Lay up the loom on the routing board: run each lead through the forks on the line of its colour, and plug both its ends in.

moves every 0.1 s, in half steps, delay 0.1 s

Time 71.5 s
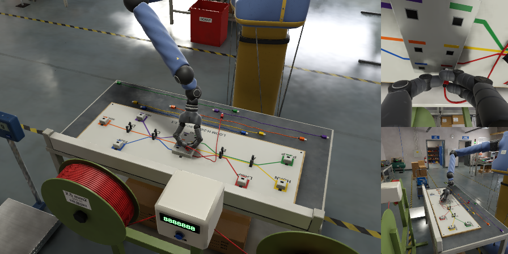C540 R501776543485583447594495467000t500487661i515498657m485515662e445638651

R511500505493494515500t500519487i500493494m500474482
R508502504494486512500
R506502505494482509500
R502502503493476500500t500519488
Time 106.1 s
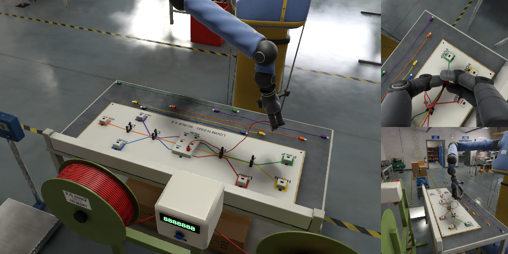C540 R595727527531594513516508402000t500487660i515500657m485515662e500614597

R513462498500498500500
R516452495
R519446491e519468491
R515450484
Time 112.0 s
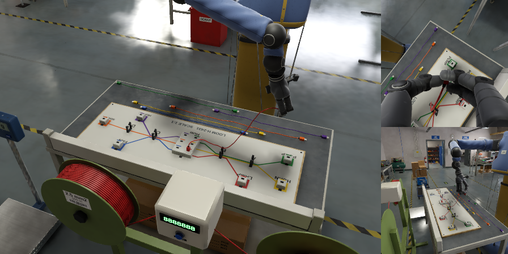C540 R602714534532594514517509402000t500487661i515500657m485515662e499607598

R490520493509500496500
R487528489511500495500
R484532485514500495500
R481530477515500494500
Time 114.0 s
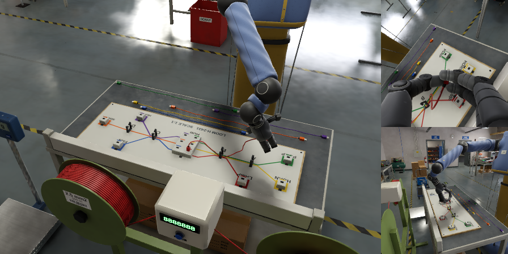C540 R583728503543582538520533408000t500487661i515499656m485515662e548617583

hold
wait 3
R501498509
R503498510
hold
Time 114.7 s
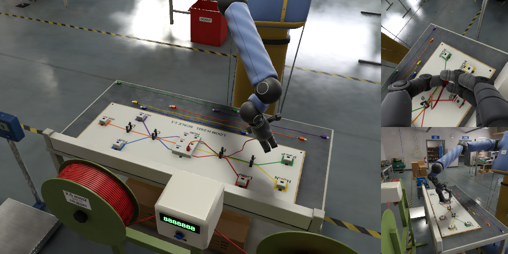C540 R583728504542582538520533408000t500487661i515500657m485515662e547617583

hold
hold
R498500504496498498500
R494502502488496494500
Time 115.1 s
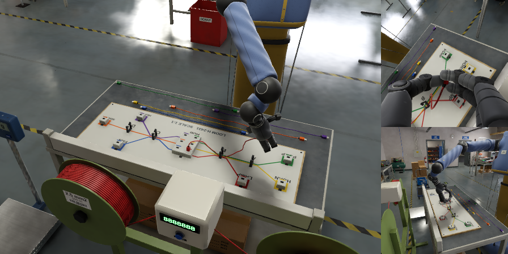C540 R583728504542582538520532407000t500487661i515500657m485515662e547617583

R490504500479494488500
R485504496471490484500t500510495i500498499m500482488
R480504492463488483500t500512493i500497498m500481487
R479504488457486482500t500515491i500495496m500478485e373532543
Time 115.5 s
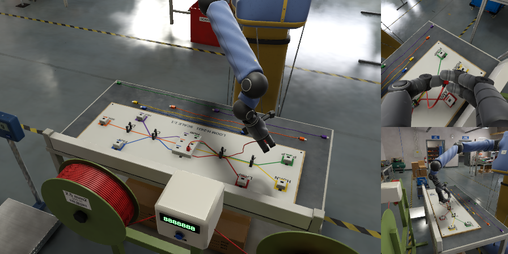C540 R580730502548584527528514405000t500487661i515500657m485515662e529617586

R479504485453482482500t500516490i500494496m500477484e385534549
R481508484451480484500t500518488i500493495m500476483e399530548
R482508481449480485500t500519488i500492495m500475483e410526546
R480506482449480490500
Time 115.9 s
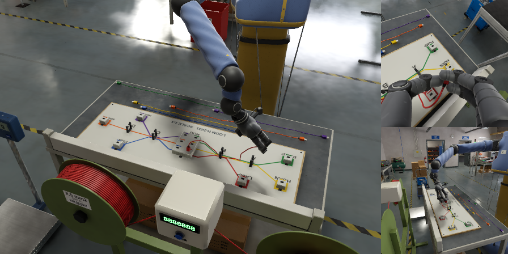C540 R576732498556583505541478412000t500487661i515499656m485515662e503621596

R478508484448478493500
R478510484449476495500
R478510484449476498500
R477510482448476500500
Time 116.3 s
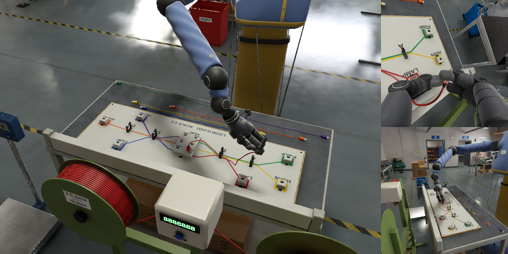C540 R571734493560579486554447435000t500487661i515498656m485515662e487625605

R479512485450476502500
R480514490451474504500e470522524
R482516496450474506500e472516526
R486518501450474509500
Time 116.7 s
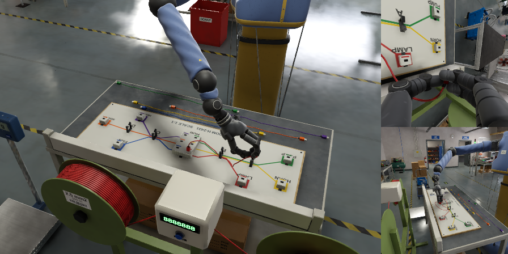C540 R566737489563572470565430469000t500487661i515498656m485515662e478628612

R487522507451472511500
R488526511453472514500
R491528514456472514500
R491526514457470516500
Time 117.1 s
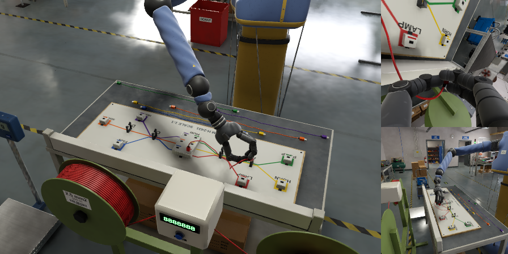C540 R563742490564565459574433509000t500487661i515498656m485515662e473631617

R489526513460468519500e503506498
R489526513462468523500
R489524513463466524500
R489526513466464525500
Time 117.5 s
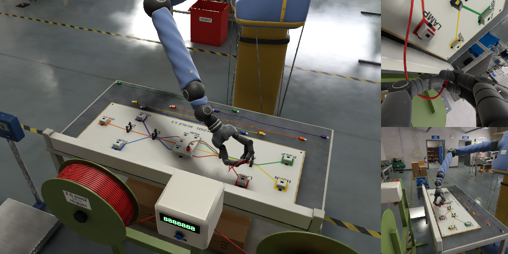C540 R560749492565562456576453545000t500487661i515498656m485515662e472631618

R491524511470462524500
R495524511475460523500e523508484
R504522509478458524500e524516485
R507520507480456524500e534512475
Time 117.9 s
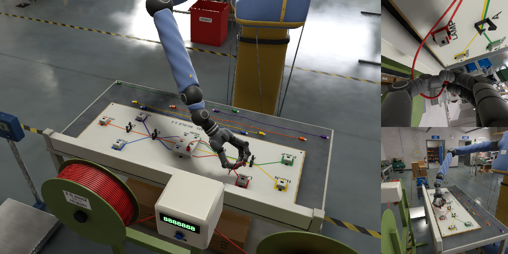C540 R558755494566565461564479574000t500487661i515498656m485515662e475630615

R509518506485454523500t500522484m500478488e544508468
R514518505486454522500e553504461
R514522505491460519500e556508462
R511526505495466514500e557518463
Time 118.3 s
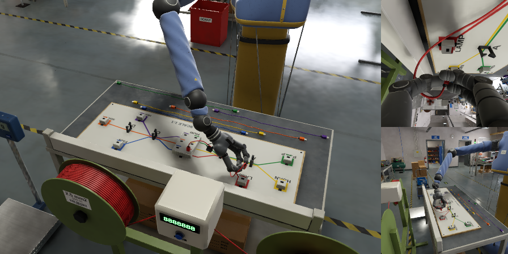C540 R560760496566571476537497593000t500488661i515499657m485516663e482631610

R505528504497476510500e547526473
R504528502497488507500
R504524502t500517487i500495496m500479489
R502516503500498503500t500514490i500497498m500482491
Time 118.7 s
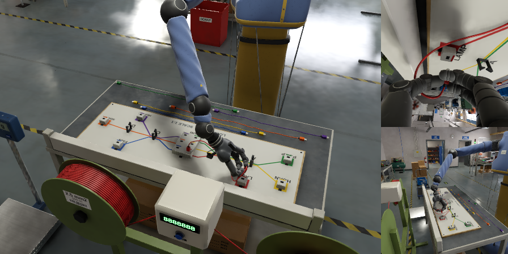C540 R561767496564575484523501597000t500488661i515499657m485516663e490634605

R501506502t500511492i500500499m500485493
hold
Ri500499499
hold
hold
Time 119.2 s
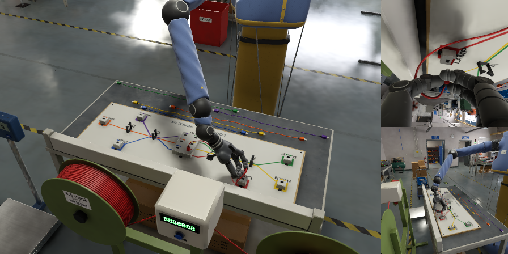C540 R561769496564575484522501597000t500488661i515500657m485516663e492636604

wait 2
R503496500
R502494499
hold
R503496500
hold
